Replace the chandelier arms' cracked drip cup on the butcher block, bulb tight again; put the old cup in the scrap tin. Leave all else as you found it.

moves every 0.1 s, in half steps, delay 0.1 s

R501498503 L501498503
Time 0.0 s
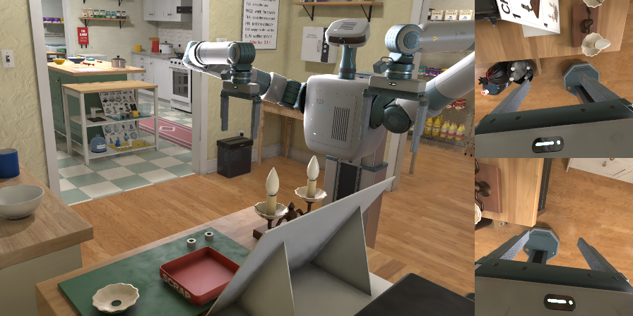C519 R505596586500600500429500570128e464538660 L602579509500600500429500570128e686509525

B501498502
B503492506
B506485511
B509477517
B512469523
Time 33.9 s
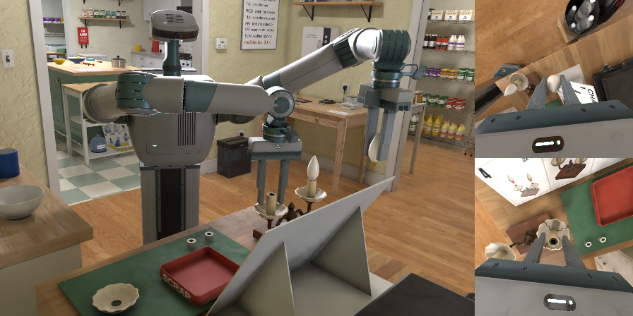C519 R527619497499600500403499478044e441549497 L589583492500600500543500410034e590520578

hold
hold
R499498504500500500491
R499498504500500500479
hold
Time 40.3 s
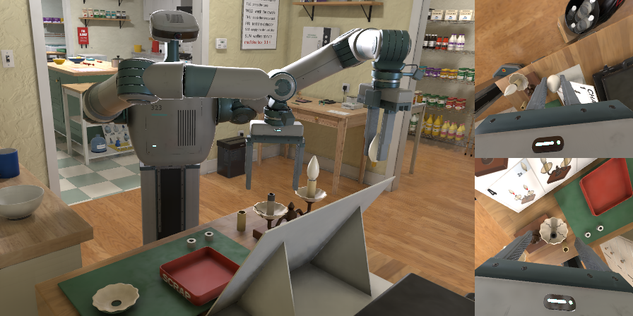C519 R527609497499600500400499495112e441542499 L589583492500600500543500410034e590520578

hold
R497520501501500498497
R497540501501500498496
R497562501
R497572503
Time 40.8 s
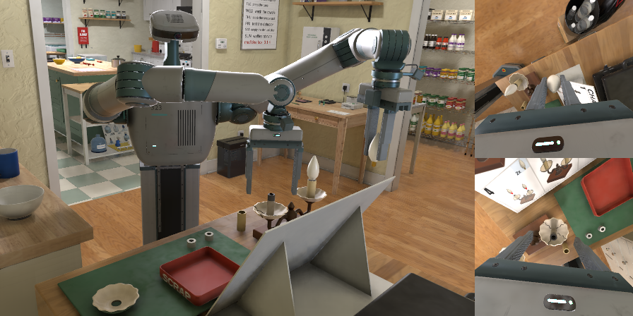C519 R527613497500600500400500495108e441543499 L589583492500600500543500410034e590520578

R497572503
R497566503
R497546503
hold
R497508501
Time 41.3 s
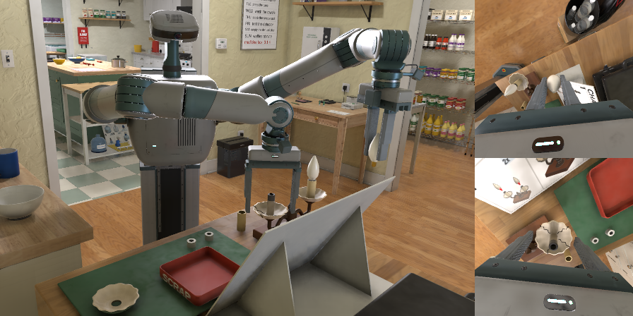C519 R527625498500600500400500495108e441551496 L589583492500600500543500410034e590520578

R497502501
hold
hold
hold
R497498501500500500480
hold
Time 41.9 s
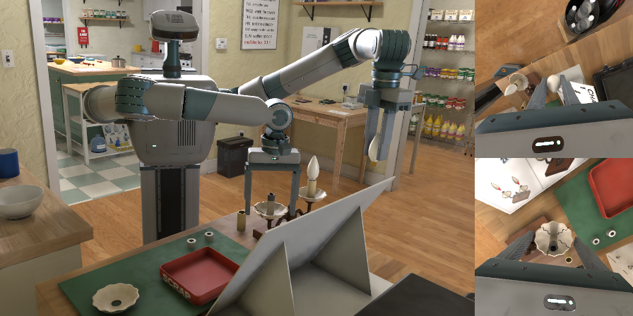C519 R527626497500600500400500495108e441552496 L589583492500600500543500410034e590520578

hold
R497498503
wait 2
R497480503
R497458503
R497426503
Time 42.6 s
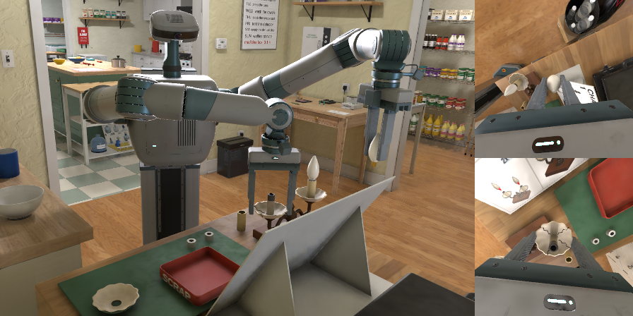C519 R527625497500600500400500495089e441551496 L589583492500600500543500410034e590520578

R496404500e504448519
R496390500
R489390494
R474410477
R454438457
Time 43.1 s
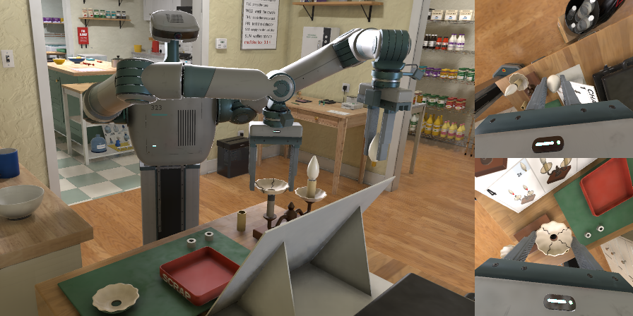C519 R526607497500600500400500495089e441542499 L589583492500600500543500410034e590520578

R436478437
R422510423
R413532413
R407544407
R402548403
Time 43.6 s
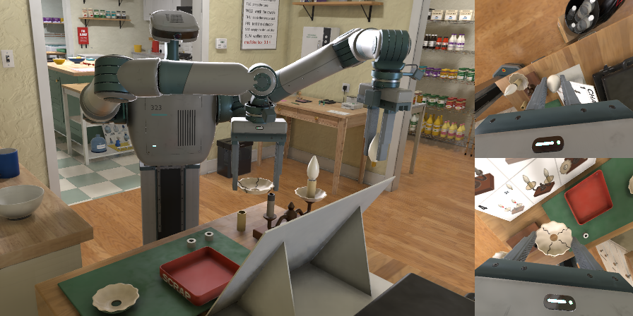C519 R513605483500600500400500495089e430540494 L589583492500600500543500410034e590520578

R401548400
R399548400
R401548400
R408546409e436534476
R422546423e451530482
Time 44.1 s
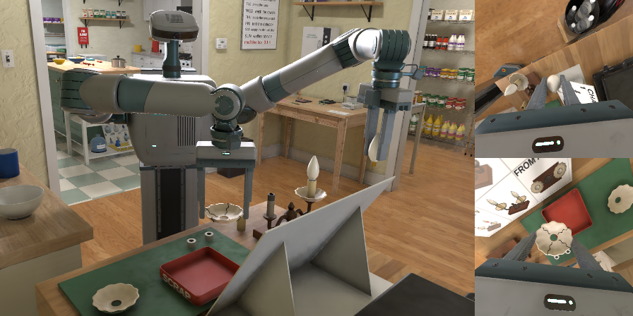C519 R495615463500600501400500495089e413547486 L589583492500600500543500410034e590520578

R442548444
R462550464
R479538481
R490522492
hold
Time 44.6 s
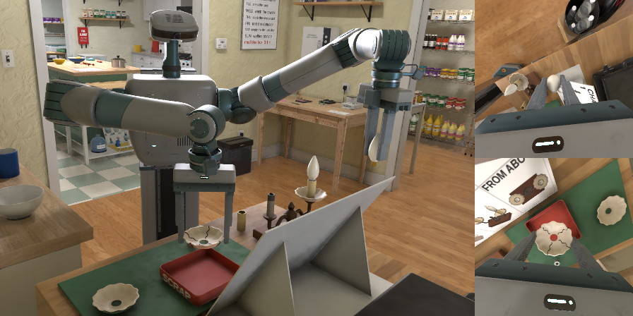C519 R486624453500600501400500495089e405553483 L589583492500600500543500410034e590520578

R495502502
hold
hold
hold
R498514506
R498530510
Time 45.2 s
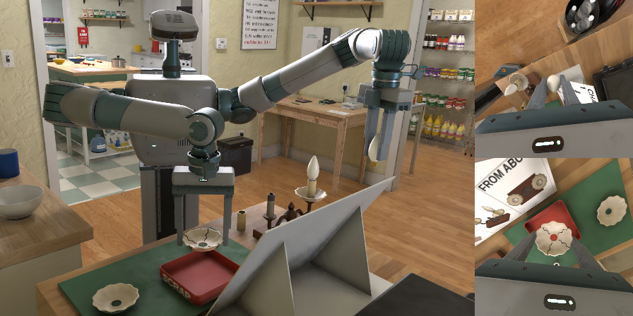C519 R485625453500600500400500495089e405554482 L589583492500600500543500410034e590520578

R498550510
R499560508498500499500
R499568504
R499570504
R497562501
